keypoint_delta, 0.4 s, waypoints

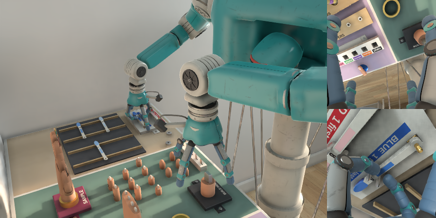R -122 648 1140, -2 100 4, -90 0 -44, 11, tips 0 -12 111, 86 0 116, 0 12 111, -86 0 116. L 66 455 584, 0 100 0, -72 0 69, 126, tips 0 73 123, 73 0 123, 0 -73 123, -73 0 123. Base. Camera 666, -2 47 88, 100 4 0

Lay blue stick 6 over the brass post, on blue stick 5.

R499491500503500501495500497t500499500i510500493m500501500r491500493 L500500500 B500500500
